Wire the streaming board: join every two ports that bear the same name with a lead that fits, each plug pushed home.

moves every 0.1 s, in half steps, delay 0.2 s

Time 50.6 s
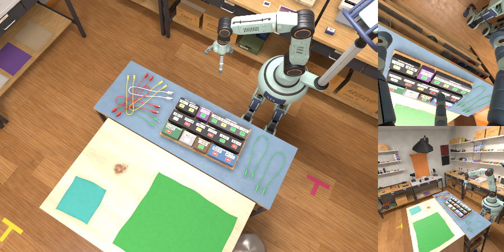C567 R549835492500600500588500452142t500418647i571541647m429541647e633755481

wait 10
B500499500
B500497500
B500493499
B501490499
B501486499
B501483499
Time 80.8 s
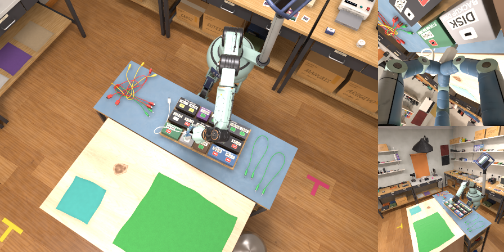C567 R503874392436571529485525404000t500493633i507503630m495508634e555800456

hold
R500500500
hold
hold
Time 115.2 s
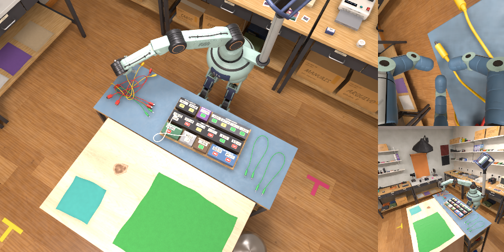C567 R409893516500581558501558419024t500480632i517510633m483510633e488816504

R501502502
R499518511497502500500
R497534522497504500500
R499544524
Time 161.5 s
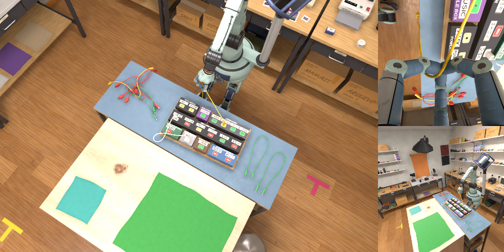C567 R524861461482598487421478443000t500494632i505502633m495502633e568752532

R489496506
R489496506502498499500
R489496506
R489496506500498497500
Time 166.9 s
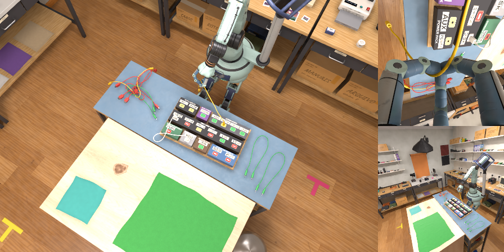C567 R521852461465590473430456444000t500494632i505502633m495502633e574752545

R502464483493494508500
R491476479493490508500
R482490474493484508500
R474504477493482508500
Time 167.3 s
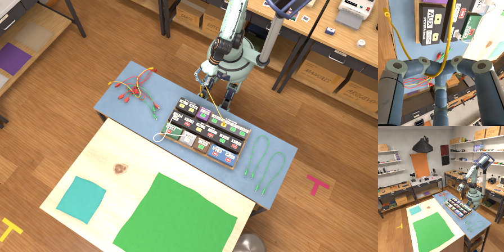C567 R522845458460585466434448446000t500494632i505502633m495502633e574753551

R472512481492482506500
R481510489494488505500
R493504498
hold
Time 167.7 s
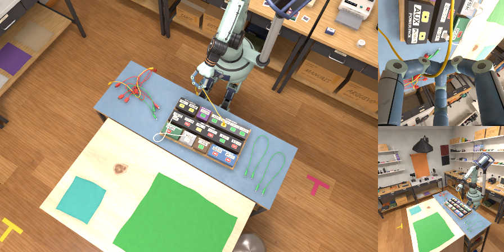C567 R517845453461581457445441440000t500494632i505502633m495502633e575752548

hold
hold
hold
hold
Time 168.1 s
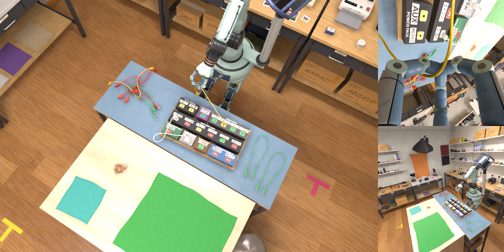C567 R516845453460580456446440440000t500494632i505502633m495502633e575752547

R497502502
R492504503
R491506505
R489506506
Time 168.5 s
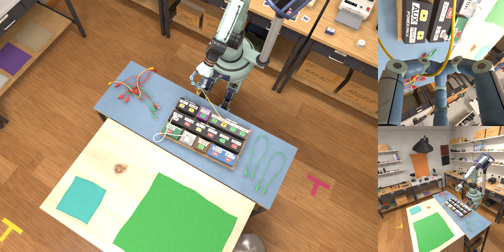C567 R516846453460580455446440440000t500494632i505502633m495502633e575752547

R491506507
R492506506
R492504506501498502500
R491504505
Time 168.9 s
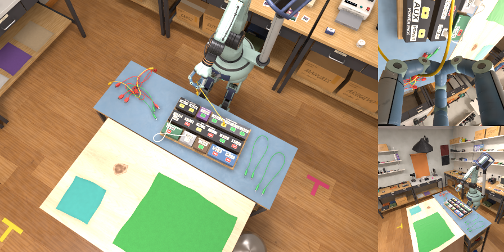C567 R514847454460580456446440440000t500494632i505502633m495502633e576752546

R491506505
R491506505
R491504505
R491504507502498499500
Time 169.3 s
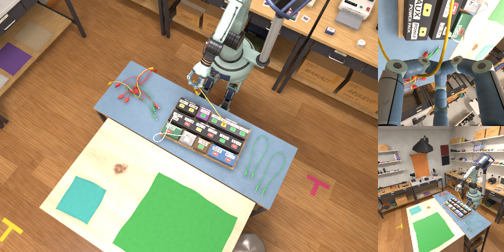C567 R512848455460580456447440440000t500494632i505502633m495502633e576752545

R491506507
R491506505
R491506505
R491504507
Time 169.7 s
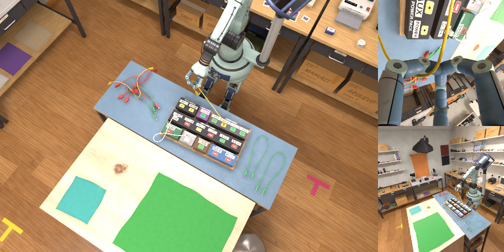C567 R510849456461581456447441439000t500494632i505502633m495502633e577752543

R491504507
R491506505500498500500
R491506505
R489506506
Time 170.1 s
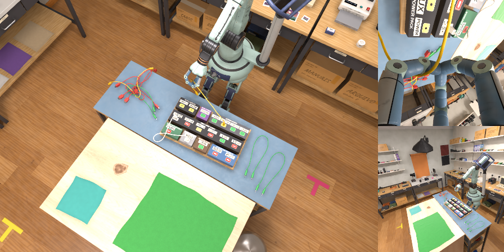C567 R508850457461581456447441439000t500494632i505502633m495502633e577752542

R492506506
R492506506502500499500
R491504505
R489504506
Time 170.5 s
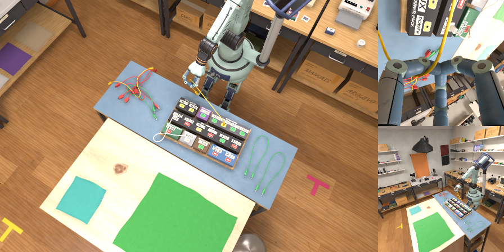C567 R507852458462581455448441438000t500494632i505502633m495502633e577752540

R491506505500498500500
R492506506
R491506507
R489506506
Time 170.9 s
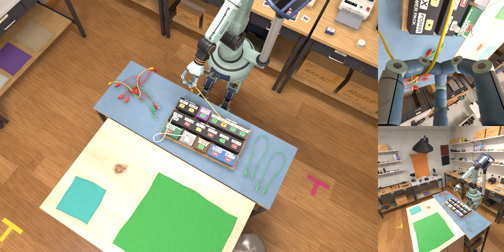C567 R505853459462581456448442438000t500494632i505502633m495502633e576752538

R491506505
R491504505502498499500
R492504506
R491506505
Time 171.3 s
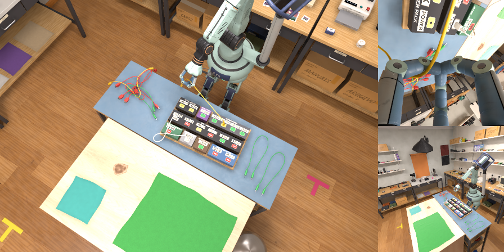C567 R503854460463581456448442437000t500494632i505502633m495502633e576752537

R489506506
R489506506
R492506506
R492506506
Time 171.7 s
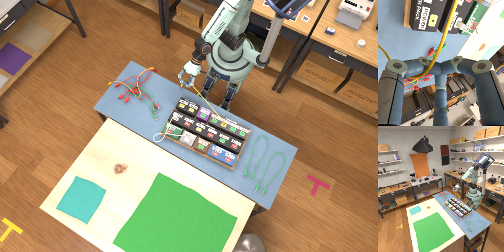C567 R501855461463582456448442437000t500494632i505502633m495502633e575752535

R491506505500498500500
R491506505
R491504505
R489506506502500499500
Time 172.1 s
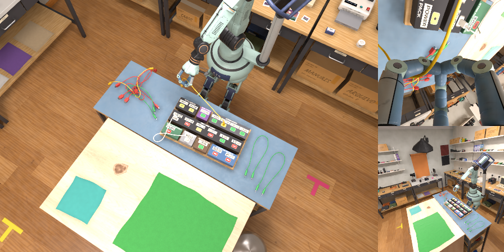C567 R499857462463582455449442436000t500494632i505502633m495502633e574752533

R491506505
R491506505500498500500
R491506505500498500500
R491506505
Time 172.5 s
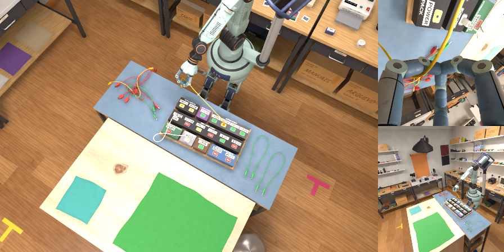C567 R497858463464582456449443436000t500494632i505502633m495502633e572752532

R490506503
R490506503
R491506505500498500500
R491506505
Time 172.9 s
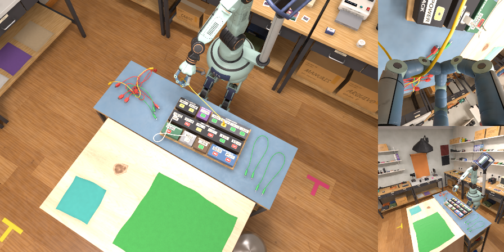C567 R495859464465582455449443435000t500494632i505502633m495502633e571752530

R491506505502498499500
R491506505
R491506505
R491506505
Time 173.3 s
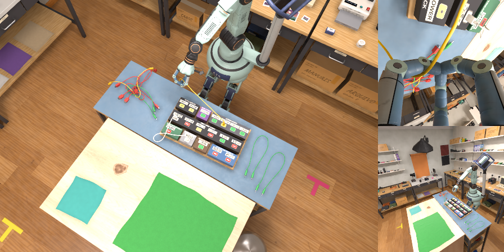C567 R493861465466583455450444434000t500494632i505502633m495502633e569752528

R491506505
R490506503500498500500
R490506503
R491506505
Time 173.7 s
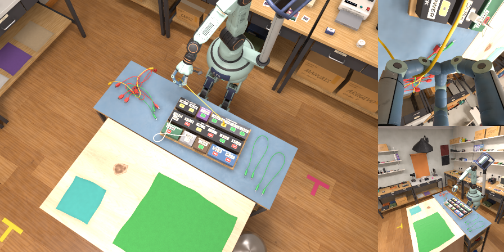C567 R491862466466583455450444434000t500494632i505502633m495502633e567752527

R491506505
R491508505502498499500
R491508505
R491506505
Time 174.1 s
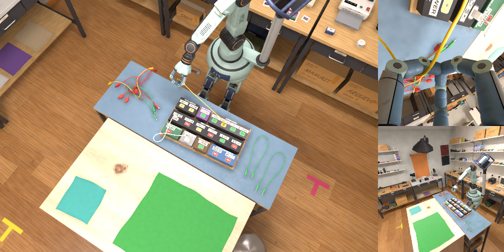C567 R489863466466583455450444434000t500494632i505502633m495502633e565752525

R490506503
R490506503
R491506505
R491506505500498500500
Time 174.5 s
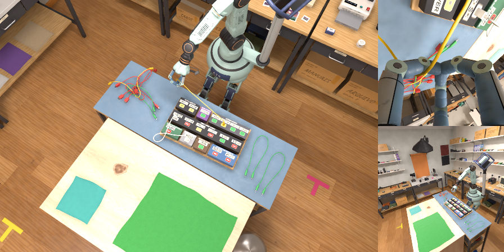C567 R487865467467583455450445433000t500494632i505502633m495502633e563753524

R491506505
R491506505
R491506505502500499500
R490506503
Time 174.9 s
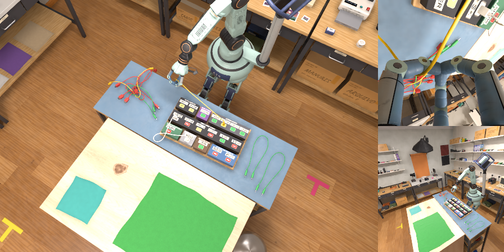C567 R485866468467583455451445433000t500494632i505502633m495502633e561753523

R491506502
R491506505500498500500
R491506505
R491506505
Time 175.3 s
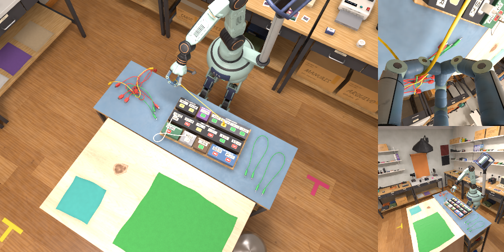C567 R483867468468584456451445432000t500494632i505502633m495502633e559753521

R491506505
R491506505502498499500
R490506503
R490506503
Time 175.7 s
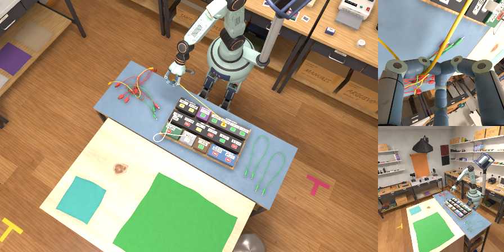C567 R481869469468584456451445432000t500494632i505502633m495502633e556754520

R491506505
R491506505
R491508505
R491508505502498499500
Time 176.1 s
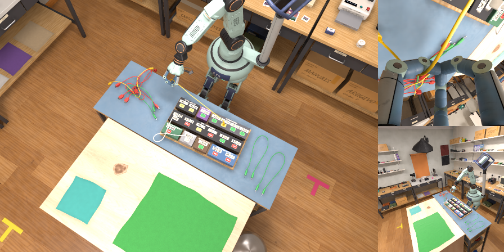C567 R479870470469584456451446431000t500494632i505502633m495502633e554755519

R491506505
R490504503
R490506503
R491508505
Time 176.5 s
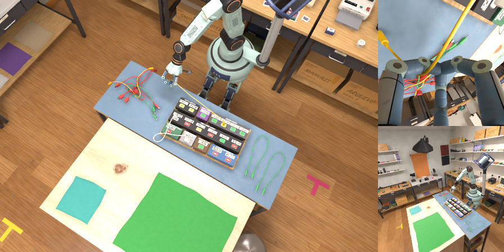C567 R477872471470585456452447431000t500494632i505502633m495502633e552755519

R491506505
R492506503
R492506503502498499500
R491506505
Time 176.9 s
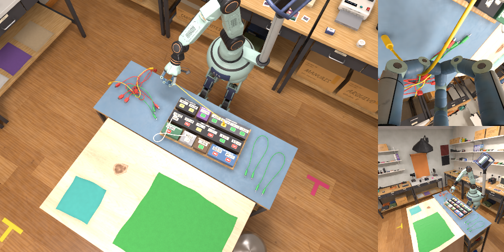C567 R475873472470585456452447431000t500494632i505502633m495502633e549756518

R490506503
R490506503
R491506505
R491506505
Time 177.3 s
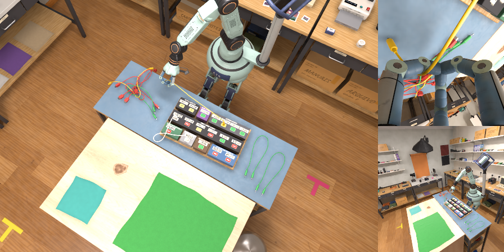C567 R473874472470585457452447430000t500494632i505502633m495502633e547757517

R491506505502500499500
R491506505
R490506503
R490506503500498500500
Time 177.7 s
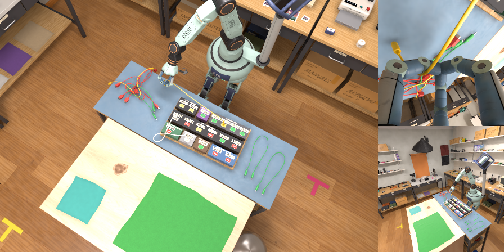C567 R472876473471585457452448430000t500494632i505502633m495502633e545757517

R491506505
R491506505
R492506503502500499500
R492506503
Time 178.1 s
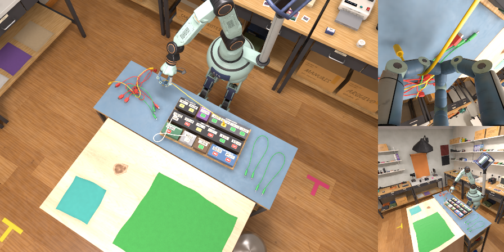C567 R470877474471586457452448429000t500494632i505502633m495502633e542758516

R490506503
R490508503501498502500
R491508505
R491506505
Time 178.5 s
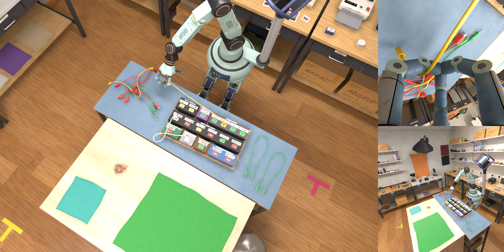C567 R468878475472586458452449429000t500494632i505502633m495502633e540759516

R490504503502500499500
R491506502
R492508503
R491506505
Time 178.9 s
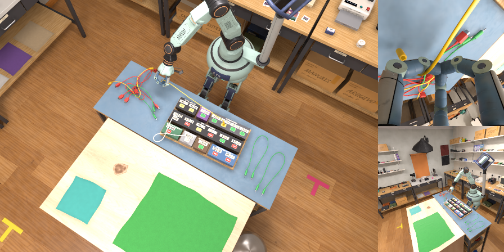C567 R466880475472586458453450428000t500494632i505502633m495502633e538760515

R491506505500498500500
R492504503
hold
hold
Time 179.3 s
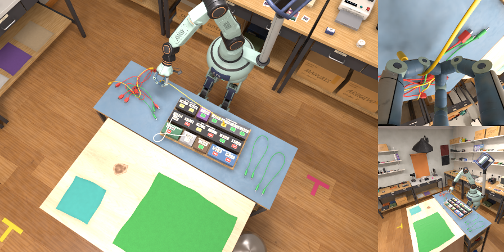C567 R464881476472587458453450427000t500494632i505502633m495502633e536761515

hold
hold
hold
hold
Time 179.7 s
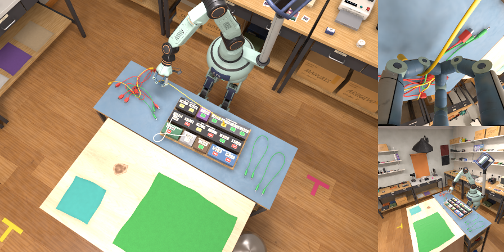C567 R464881476472587458453450427000t500494632i505502633m495502633e535761515

R497512492508498494500
R493524488516498488500
R489530483519496488500
R489530483519496488500
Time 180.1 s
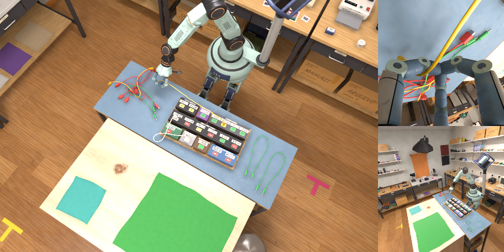C567 R463883476475589461452454425000t500494632i505502633m495502633e534762514

R490530485519496488500
R493528485519496488500
R494528482520496490500
R495530481520496490500
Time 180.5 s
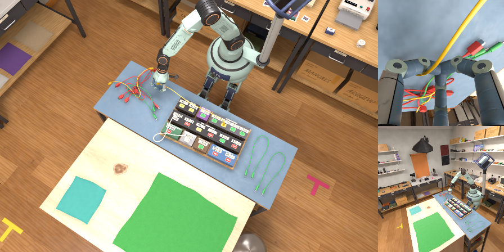C567 R462890473485595474451470418000t500494632i505502633m495502633e527767509

R497530480521496488500
R498528481521496488500
R501528479521496488500
R501526479521496488500t500521481i472485467m527485468
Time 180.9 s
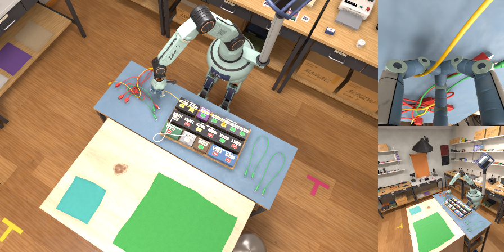C567 R461896469494599489452487413000t500494632i505502633m495502633e521773503

R500516487t500511493i481490484m518490484
R499504496503498498500t500486509i507505506m492505506
R501500502t500469513i530518513m470518513
Rt500467512i532519511m468519512
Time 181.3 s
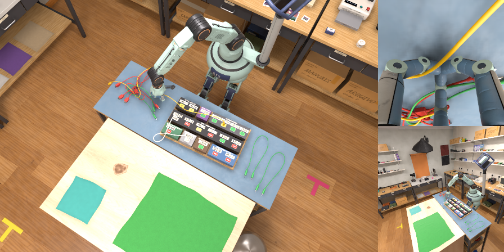C567 R461900466500600500453500412000t500493633i505502634m495502633e517780497

Rt500476506
hold
Rt500496500
Rm497502500
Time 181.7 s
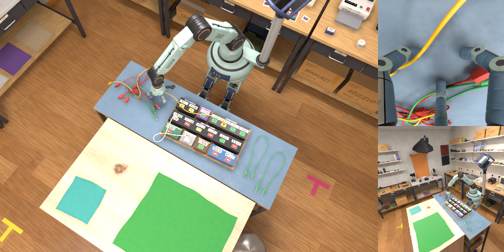C567 R461900466501600500454500411065t500459646i535520646m465520646e517780496

hold
R501498502
R506488511
R509474518m501500500
